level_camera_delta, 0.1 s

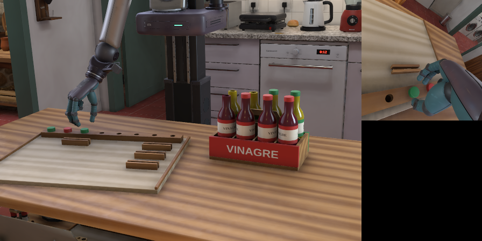R -332 463 1576, 0 100 0, -78 1 -63, 39, tips 15 20 124, 24 74 126, 6 74 125, -10 40 66, -21 39 59. Base. Camera 535, -1 29 96, 100 3 0

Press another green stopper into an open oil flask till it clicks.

R496510502500500500501t500500500i500500500m500500500r500500499l500500500
